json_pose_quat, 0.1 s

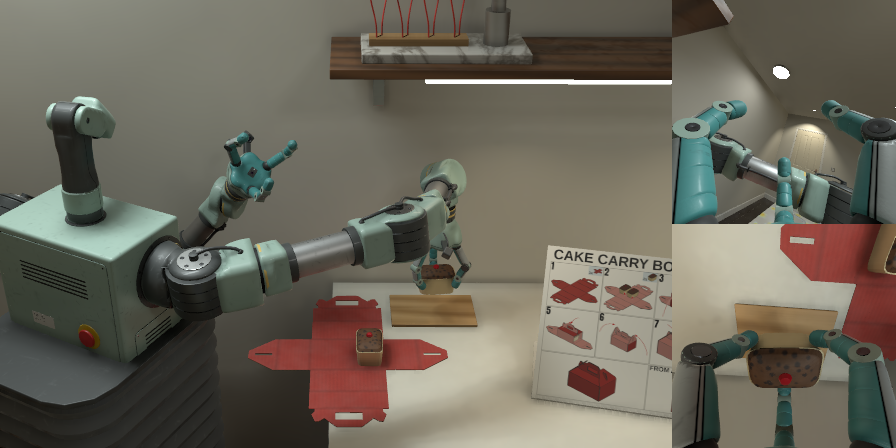R 592 -434 109, 0 0 -100, -3 100 0, 68, tips 0 -41 147, 36 20 146, -37 22 147. L 333 -177 448, -33 -66 68, -30 76 58, 94, tips 0 55 147, 48 -27 146, -48 -27 147. Base. Camera -895 -987 1102, 77 42 -48, 47 -88 0
{"right": {"position": [0.592, -0.434, 0.109], "rotation": [0.001, -0.015, 1.000, 0.000], "gripper": 0.068, "thumb": [0.000, -0.041, 0.147], "index": [0.036, 0.020, 0.146], "middle": [-0.037, 0.022, 0.147]}, "left": {"position": [0.333, -0.177, 0.448], "rotation": [0.912, 0.340, -0.212, 0.083], "gripper": 0.094, "thumb": [0.000, 0.055, 0.147], "index": [0.048, -0.027, 0.146], "middle": [-0.048, -0.027, 0.147]}, "base": [0.000, 0.000, 0.000]}

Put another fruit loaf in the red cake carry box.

{"right": {"position": [0.550, -0.409, 0.112], "rotation": [0.001, -0.150, 0.989, 0.000], "gripper": 0.053, "thumb": [0.000, -0.039, 0.147], "index": [0.033, 0.019, 0.146], "middle": [-0.035, 0.020, 0.147]}, "left": {"position": [0.333, -0.178, 0.448], "gripper": 0.095, "thumb": [0.000, 0.056, 0.146], "middle": [-0.048, -0.027, 0.146]}}
